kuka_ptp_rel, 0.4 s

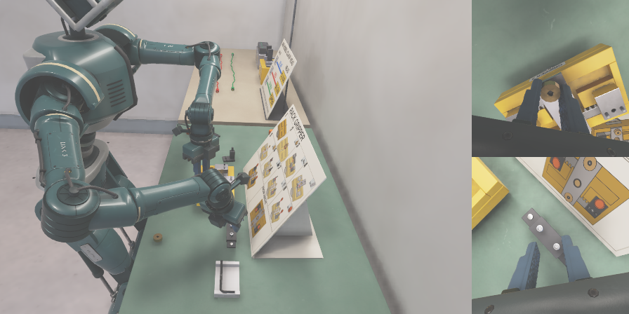R joints 58 66 -77 106 -96 55 -23, 454 -253 51, 21 37 -90, 86 -51 -1, 30. L joints 91 2 -105 96 -91 75 -127, 362 -68 86, 1 1 -100, 65 76 1, 23. Torso joints 421. Base. Camera 435 -957 705, 3 85 -53, 100 -1 5

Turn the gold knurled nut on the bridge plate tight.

L: PTP_REL {A1 0.04, A2 -0.01, A3 -0.06, A4 -0.01, A5 0.03, A6 -0.04, A7 -35.10}
L: GRIP(0.0)
